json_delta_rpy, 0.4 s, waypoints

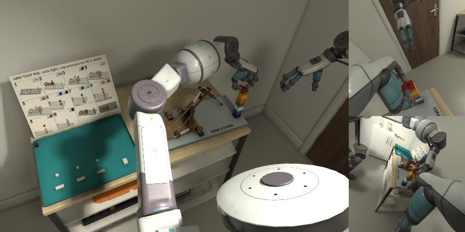R 805 -450 222, 0 1 -100, 9 100 1, 119, tips 21 -14 152, 30 130 154, 6 130 155. L 839 -198 197, -17 -2 -99, -31 95 4, 12, tips 24 -34 134, 26 -78 136, 9 -55 79. Base. Camera -36 240 1015, 66 -9 -75, -10 -99 4

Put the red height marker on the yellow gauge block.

{"right": {"position": {"x": 0.1, "y": 0.2, "z": 0.1}, "thumb": {"thumb_x": 0.0, "thumb_y": 0.1, "thumb_z": 0.0}, "index": {"index_x": 0.1, "index_y": -0.1, "index_z": 0.0}, "middle": {"middle_x": -0.1, "middle_y": -0.1, "middle_z": 0.0}}, "left": {"position": {"x": 0.2, "y": 0.0, "z": -9.2}, "grip": 0.00, "thumb": {"thumb_x": 0.9, "thumb_y": -8.6, "thumb_z": -3.3}, "index": {"index_x": 1.1, "index_y": 8.3, "index_z": -3.8}, "middle": {"middle_x": 0.0, "middle_y": 0.0, "middle_z": 0.7}}}
